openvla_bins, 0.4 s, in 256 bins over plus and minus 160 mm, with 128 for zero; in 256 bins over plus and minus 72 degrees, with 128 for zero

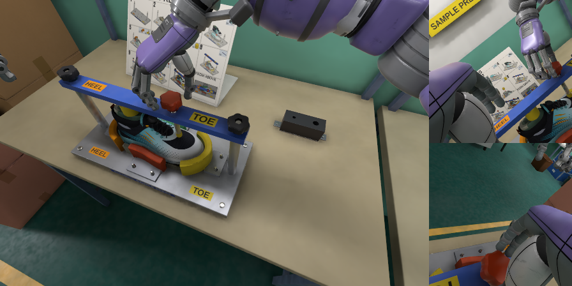R -86 -88 386, 0 58 81, -93 30 -22, 51, tips 15 13 124, 21 80 125, 4 80 125, -13 80 121. L -310 -67 261, 19 32 93, -54 82 -17, 55, tips 15 -12 125, 21 -82 126, 4 -82 125, -13 -82 122. Base. Head 0 54. Camera 491, 0 -58 -81

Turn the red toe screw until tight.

129 129 129 129 147 154 66 129 138 127 128 120 128 128 120 128 128 119 128 128 128 128 128 128 128 145 128 128 128 128 128 128 128 128 128 128 128 128 128 128 128 128 128
